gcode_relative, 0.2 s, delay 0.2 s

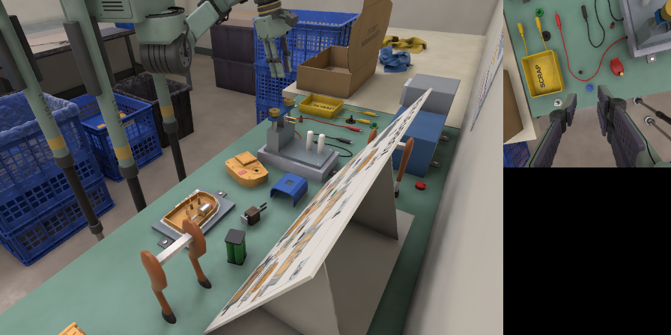R 531 96 168, 24 -3 -97, -55 -83 -11, 30. Base. Camera 675 -786 461, -22 78 -58, 97 25 -3

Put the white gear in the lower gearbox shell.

G91 G1 X7.1 Y37.0 Z-25.2 A-3.1 B-0.7 C-1.3 S30.3
